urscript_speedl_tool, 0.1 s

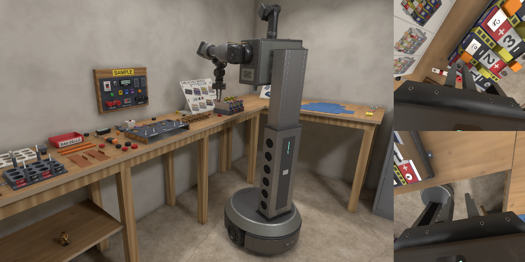R 516 288 2124, 0 100 0, 64 0 77, 27. L 185 338 2004, 0 100 0, 97 0 -25, 14. Base. Camera 1321, 0 30 95, 100 0 0

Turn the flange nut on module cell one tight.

speedl(in_tool([0.000, 0.000, 0.000, 0.00, 0.00, 0.00]), a=5) # right
rq_move(193) # right
speedl(in_tool([0.007, 0.003, 0.004, 0.00, 0.02, -2.25]), a=5) # left
rq_move(222) # left
set_base([0.000, 0.000, 0.00])
